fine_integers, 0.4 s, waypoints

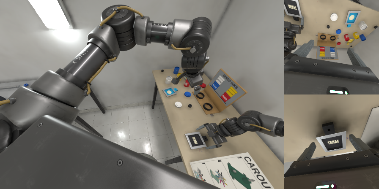R 419 -305 39, -16 30 -94, -88 -48 0, 110. L 562 -100 355, 39 -28 -88, 83 52 20, 110. Base. Head 20 52. Camera 121 26 727, 58 21 -78, 34 -94 0
41946,-30548,3919,-25210,14867,4450,11000,56158,-9975,35531,13300,22835,-695,11000,0,0,0,3502,9022

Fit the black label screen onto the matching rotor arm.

41993,-30542,1624,-25239,14920,4457,11000,56156,-9979,35533,13303,22839,-693,11000,7,0,2,3476,9022
